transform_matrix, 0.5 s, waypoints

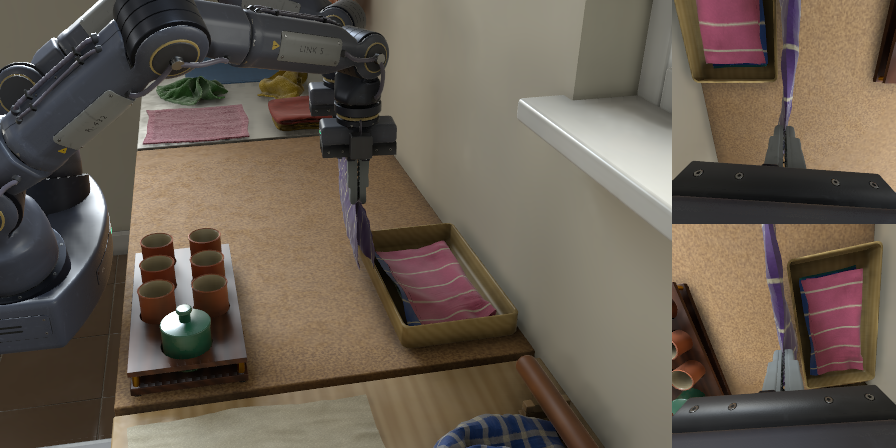R 582 -122 176, 0 0 -100, 100 -8 0, 2. L 594 64 178, 0 0 -100, -100 8 0, 2. Base. Camera 362 -1184 676, 15 88 -45, 98 -18 -1
right matrix: 0.076 0.997 -0.003 0.582 0.997 -0.076 0.001 -0.122 0.001 -0.003 -1.000 0.176; gripper: 0.002
left matrix: -0.075 -0.997 -0.002 0.594 -0.997 0.075 0.000 0.064 0.000 0.002 -1.000 0.178; gripper: 0.002
base: 0.000 0.000 0.000

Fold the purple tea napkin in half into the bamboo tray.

right matrix: 0.077 0.997 -0.002 0.582 0.997 -0.077 0.000 -0.122 0.000 -0.002 -1.000 0.177; gripper: 0.004
left matrix: -0.076 -0.997 -0.001 0.593 -0.997 0.076 0.000 0.065 0.000 0.001 -1.000 0.178; gripper: 0.004
base: 0.000 -0.013 -0.003
